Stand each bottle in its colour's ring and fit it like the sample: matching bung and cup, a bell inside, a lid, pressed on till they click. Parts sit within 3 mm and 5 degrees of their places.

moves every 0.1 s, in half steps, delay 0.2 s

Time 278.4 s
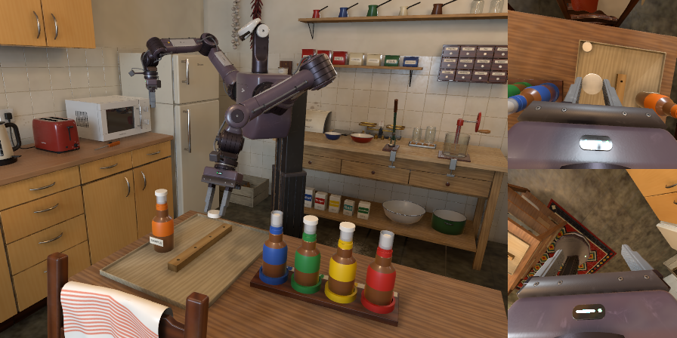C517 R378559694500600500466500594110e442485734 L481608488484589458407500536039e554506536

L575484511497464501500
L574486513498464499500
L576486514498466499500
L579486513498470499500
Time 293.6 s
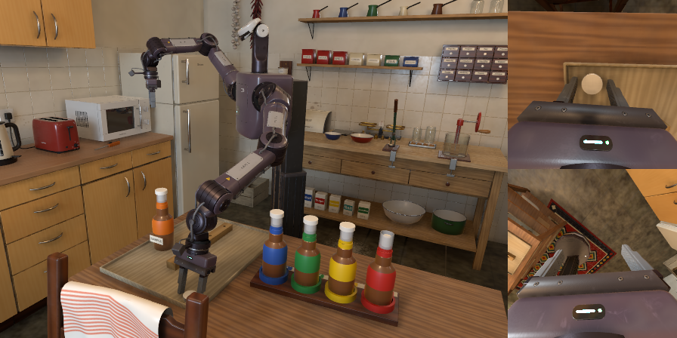C517 R378559694500600500466500594110e442485734 L463660460486597478415500553055e519570529

hold
hold
hold
hold
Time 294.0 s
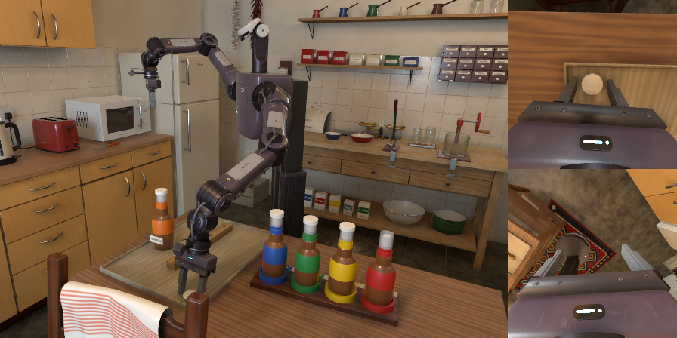C517 R378559694500600500466500594110e442485734 L463660460486597478415500553050e520570529

hold
hold
hold
L502490504
L502478504
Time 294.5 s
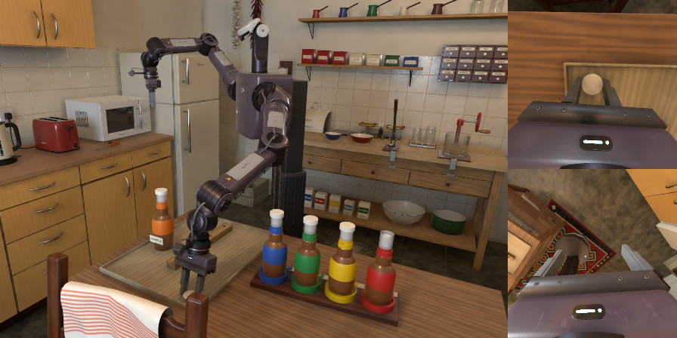C517 R378559694500600500466500594110e442485734 L463660460486597478415500553039e520570529

L512460501
L524446500
L549440493500496500500
L572444487500492500500
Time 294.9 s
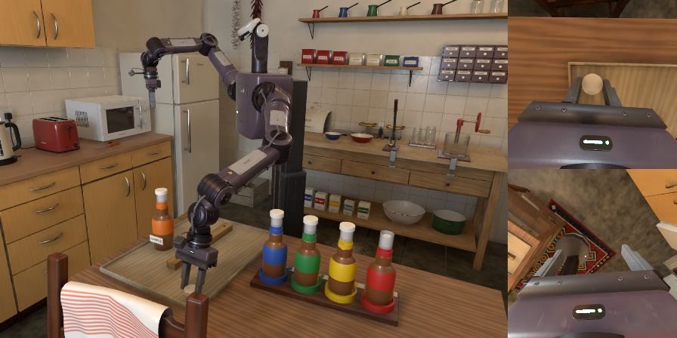C517 R378559694500600500466500594110e442485734 L464653460486596478415500553039e523567528

L584446485499490502500
L587446483499486502500
L590446482497482501500
L587446483497480501500
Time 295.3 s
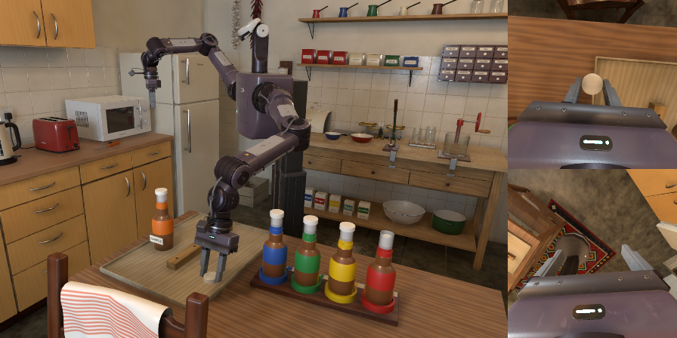C517 R378559694500600500466500594110e442485734 L480640457487596476412500548039e537557526

L582446487497482501500
L586446489497482501500
L590446487498480503500
L592446483496480502500
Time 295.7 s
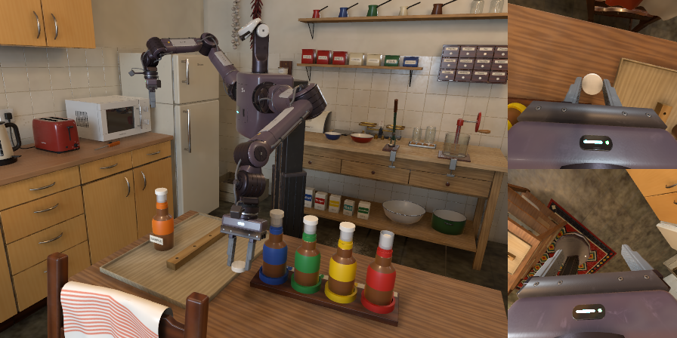C517 R378559694500600500466500594110e442485734 L501627452491596472406501533039e545525527

L593448482497480501500
L590450482497480501500
L590450487496480499500
L592450491496480499500
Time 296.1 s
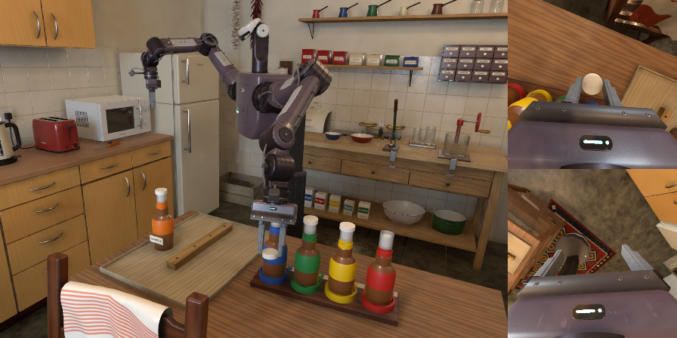C517 R378559694500600500466500594110e442485734 L519616448493595469402499520039e549514531

L593452496497480501500
L597458501497478501500
L596466509496478499500
L598470517497478498500
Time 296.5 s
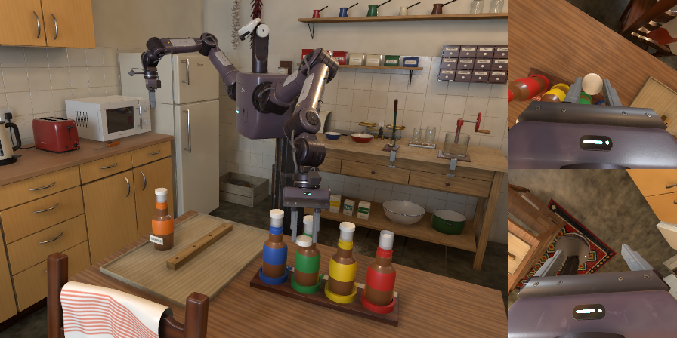C517 R378559694500600500466500594110e442485734 L539606446498594466400500504039e554506536

L598476527497478498500
L598482534496478499500
L596490540497480501500
L593496545498482499500
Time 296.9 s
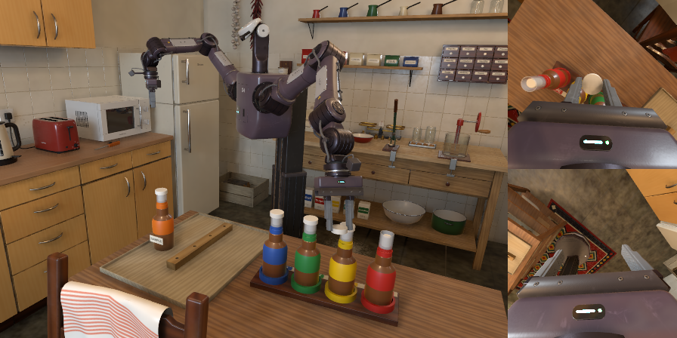C517 R378559694500600500466500594110e442485734 L561599451505593463401500487039e560500544

L582500547498486499500
L571504545498490499500e529492535
L557506537498494499500
L544506531500496500500
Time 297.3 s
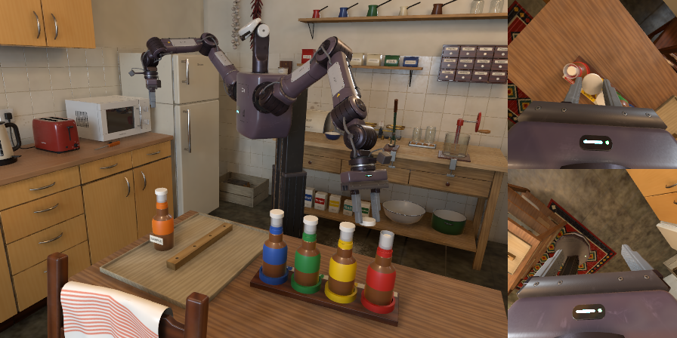C517 R378559694500600500466500594110e442485734 L580598460510592463403500474039e567497552

L530502523
L517502514
hold
L503500502
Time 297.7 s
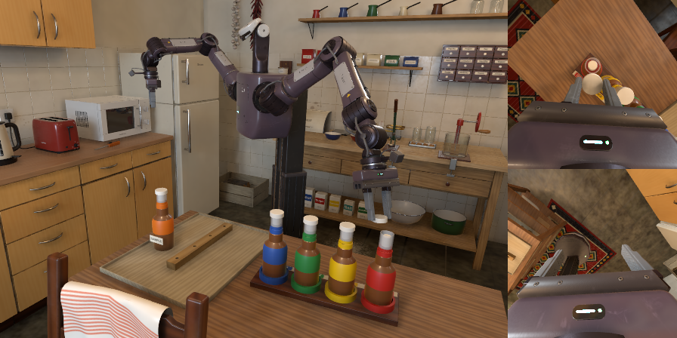C517 R378559694500600500466500594110e442485734 L589599466511592463404500472039e571496557

hold
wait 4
L502504497
L504508488
L506514477
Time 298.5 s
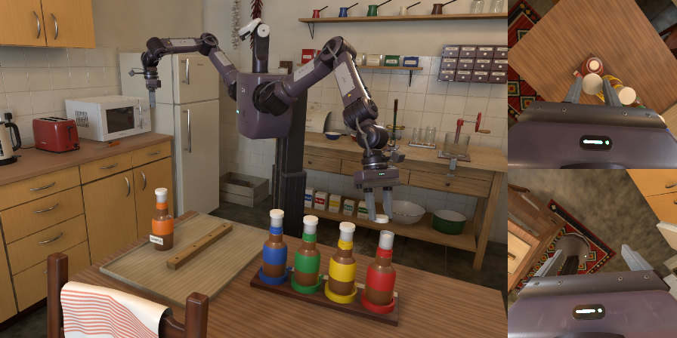C517 R378559694500600500466500594110e442485734 L589599466511592463404500472039e571496557

L508516471
L508514474
L507510483
L503506492
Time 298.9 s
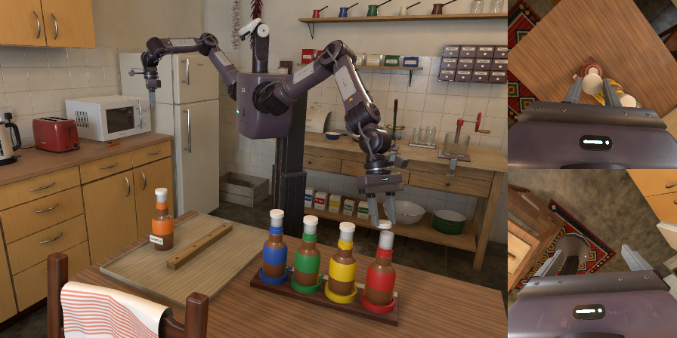C517 R378559694500600500466500594110e442485734 L591602460511592463404500472039e570501551

L501506498
L502506501
L504504498
L503502495
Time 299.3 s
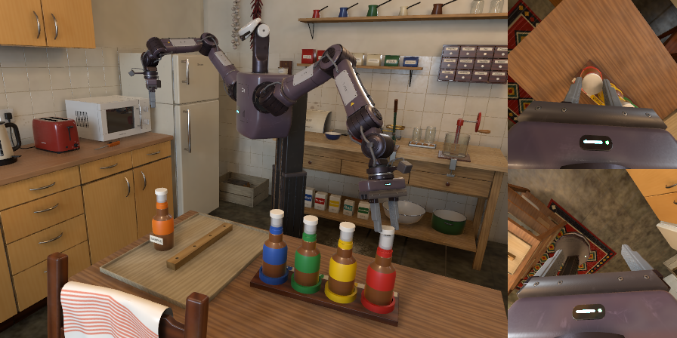C517 R378559694500600500466500594110e442485734 L591604458511592463404500472039e570503550

L503504495
L502504497503500502500
L502504501508500503500
L502504504512500504500
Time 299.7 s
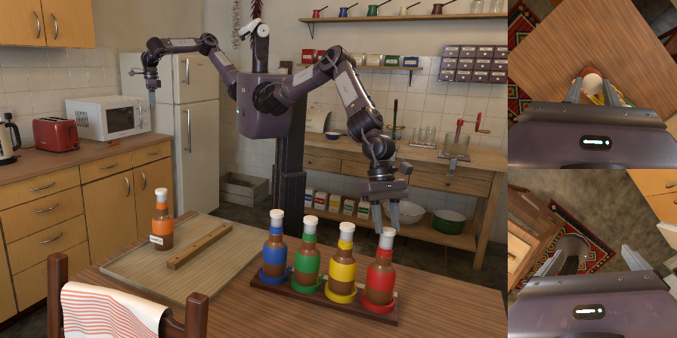C517 R378559694500600500466500594110e442485734 L591604457511592463404500472039e569504548

L502506504512500504500
L501506503508500503500
hold
hold
